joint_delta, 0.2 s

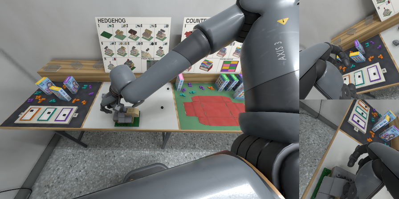R joints 115 49 -109 130 74 -34 49, 415 72 80, -3 -14 -99, 43 89 -14, 24, tips 17 18 106, 26 73 109, 6 44 75, -13 40 66. L joints 108 137 -78 139 105 -74 29, 395 385 305, 1 -1 -100, -100 -2 -1, 22, tips 18 -20 107, 26 -73 109, 6 -44 75, -13 -40 67. Torso joints 523. Head -14 51. Camera 121 -20 493, 62 -15 -77, -24 -97 0

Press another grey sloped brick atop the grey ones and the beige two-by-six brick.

R497515501511494504502498t504502504i500500500m500500500r500500500 L501498502499501498501501t500500500i500501500m500500500r500500500 T499
